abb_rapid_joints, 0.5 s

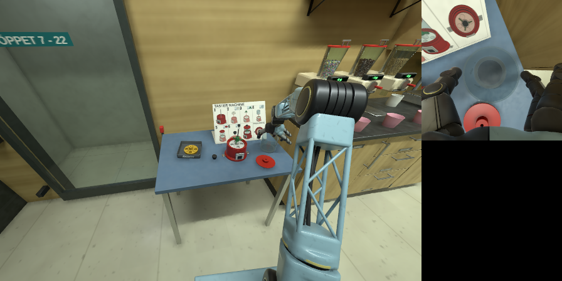R joints 24 36 5 87 -9 31 97, 866 -311 96, 41 -19 -89, -36 -93 3, 131, tips 0 -78 176, 30 125 157, 0 76 179, -30 124 157. Torso joints 313. Base. Head -6 35. Camera 28 195 701, 81 -8 -58, -10 -100 0
MoveAbsJ [24.0,35.8,5.2,86.6,-9.3,31.1,96.9], vmax, fine, tool0;
g_MoveTo 130.8;
Set_thumb [0.0,-78.3,176.3];
Set_index [30.3,124.6,157.0];
Set_middle [0.0,75.8,178.5];
Set_ring [-30.3,124.3,156.9];
Set_torso [313.1];
Set_base [0.0,0.0,0.0];
Set_head [-5.5,35.5];

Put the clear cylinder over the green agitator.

MoveAbsJ [23.9,35.8,5.1,86.8,-9.4,30.9,96.9], vmax, fine, tool0;
g_MoveTo 110.8;
Set_thumb [0.0,-65.6,176.3];
Set_index [30.3,124.5,157.1];
Set_middle [0.0,64.9,178.1];
Set_ring [-30.3,124.4,156.8];
Set_base [-0.1,0.0,0.0];
